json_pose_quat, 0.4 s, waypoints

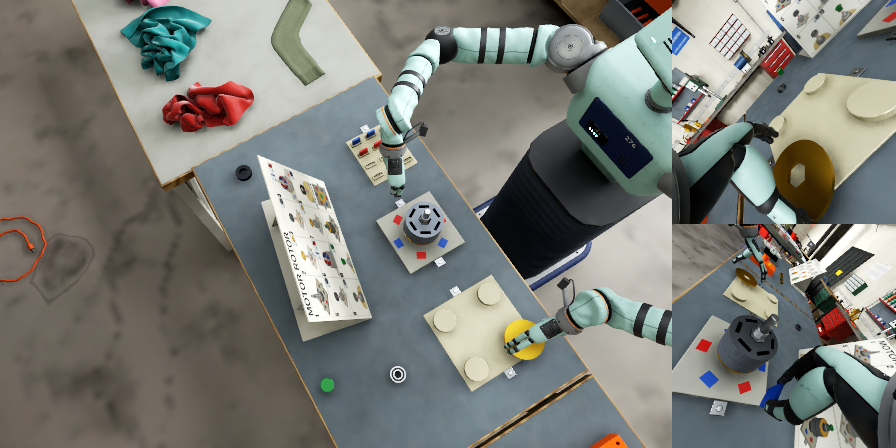R 578 -198 141, -1 -1 -100, 49 87 -1, 11, tips 13 22 104, 13 56 105, 5 37 54. L 485 279 44, 8 0 -100, -100 1 -8, 81, tips 13 22 96, 17 -101 97, 3 -102 98. Base. Camera 930 186 1279, -14 -31 -94, -86 50 -4
{"right": {"position": [0.578, -0.198, 0.141], "rotation": [0.004, -0.253, -0.967, 0.004], "gripper": 0.011, "thumb": [0.013, 0.022, 0.104], "index": [0.013, 0.056, 0.105], "middle": [0.005, 0.037, 0.054]}, "left": {"position": [0.485, 0.279, 0.044], "rotation": [0.027, -0.704, 0.709, -0.030], "gripper": 0.081, "thumb": [0.013, 0.022, 0.096], "index": [0.017, -0.101, 0.097], "middle": [0.003, -0.102, 0.098]}, "base": [0.000, 0.000, 0.000]}

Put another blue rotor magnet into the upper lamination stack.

{"right": {"position": [0.592, -0.119, 0.153], "rotation": [-0.001, -0.061, -0.998, 0.002], "gripper": 0.000, "thumb": [0.014, 0.034, 0.101], "index": [0.014, 0.046, 0.102], "middle": [0.005, 0.037, 0.053]}, "left": {"rotation": [0.024, -0.705, 0.708, -0.031], "thumb": [0.013, 0.023, 0.097], "index": [0.017, -0.102, 0.097], "middle": [0.003, -0.102, 0.099]}}
